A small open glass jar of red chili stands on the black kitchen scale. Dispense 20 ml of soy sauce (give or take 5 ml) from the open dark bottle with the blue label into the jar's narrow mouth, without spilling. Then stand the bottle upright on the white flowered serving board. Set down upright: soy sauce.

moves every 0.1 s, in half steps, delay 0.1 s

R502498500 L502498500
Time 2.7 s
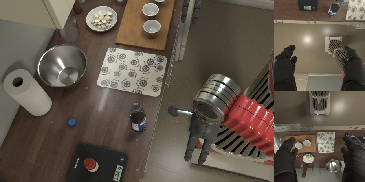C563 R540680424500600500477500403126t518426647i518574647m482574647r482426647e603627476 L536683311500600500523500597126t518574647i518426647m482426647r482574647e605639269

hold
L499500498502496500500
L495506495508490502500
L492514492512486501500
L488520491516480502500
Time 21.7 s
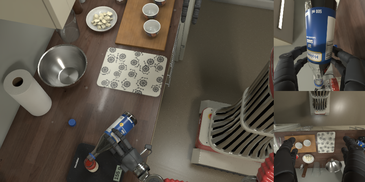C563 R539680424500600500477500403126t518426647i518574647m482574647r482426647e603627476 L466754327430501572492599491056t519536646i518464646m482464646r482536646e588742276

L506472518493504513500
L507466531489506518500
L509472539487508521500
L510476546483510527500
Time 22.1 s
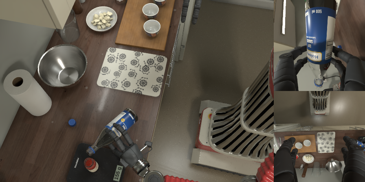C563 R539680424500600500477500403126t518426647i518574647m482574647r482426647e603627476 L467750332433499574482597485056t519536646i518464646m482464646r482536646e588742277

L511478550483512529500
L513478550482512531500
L512482552480510530500
L512484552480510530500
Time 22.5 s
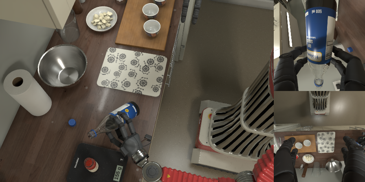C563 R539680424500600500477500403126t518426647i518574647m482574647r482426647e603627476 L469746342440496580460588474056t519536646i518464646m482464646r482536646e585744280

L512484554483510529500
L512484554483510529500
L514486555481512528500
L512488554481510528500
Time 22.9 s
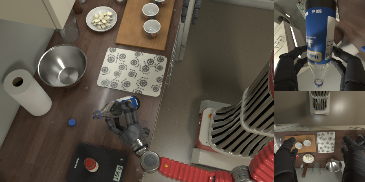C563 R539680424500600500477500403126t518426647i518574647m482574647r482426647e603627476 L471744356448496585437570465056t519536646i518464646m482464646r482536646e582746286

L511488556481510528500
L514488561480512530500
L515488559480510530500
L514490561483510529500
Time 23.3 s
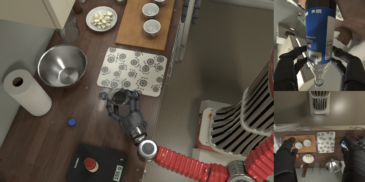C563 R539680424500600500477500403126t518426647i518574647m482574647r482426647e603627476 L473743367455498589423551462056t519536646i518464646m482464646r482536646e579746290

L514492563483510529500
L514490569480512530500
L516494572480510530500
L517494576480510530500
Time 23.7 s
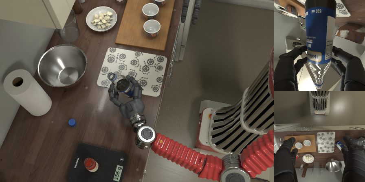C563 R539680424500600500477500403126t518426647i518574647m482574647r482426647e603627476 L476743383462502593410524463056t519536646i518464646m482464646r482536646e574747297

L518500578481510528500
L517500582484508525500
L519508585487508520500
L518510578493504511500
